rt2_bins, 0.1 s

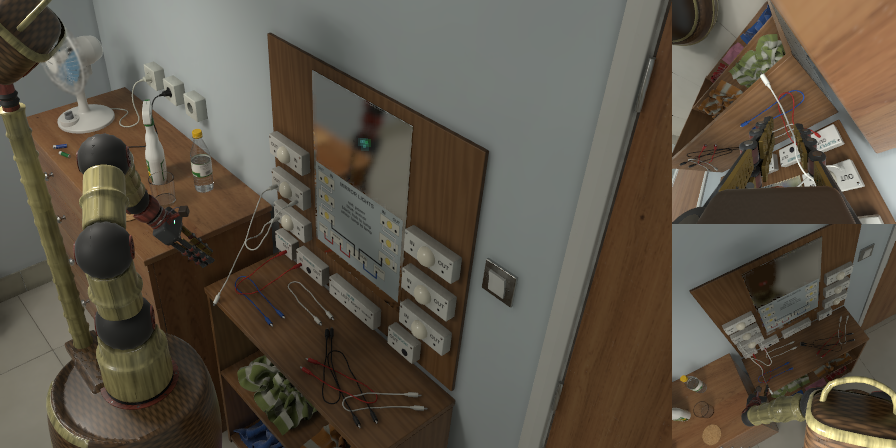R 399 341 168, 53 -28 -80, 60 79 13, 30. Base. Camera -300 -1181 1513, 49 63 -60, 79 -62 0

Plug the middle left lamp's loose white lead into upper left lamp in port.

0 125 125 117 120 131 153 196 128 128 128
